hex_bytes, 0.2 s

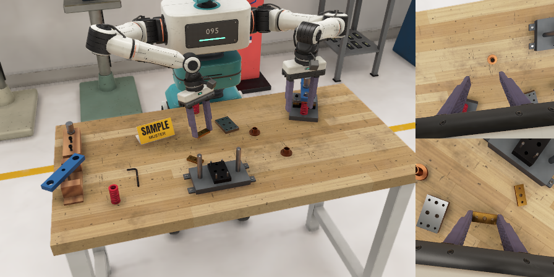R -34 925 1300, 13 98 -16, -76 0 -65, 57. L 296 789 1244, 0 100 0, -97 0 -25, 68. Base. Camera 976, -1 59 80, 100 1 0

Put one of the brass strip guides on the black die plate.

9EA8CB7267D27FA8E19A280080080080080080078C800800800
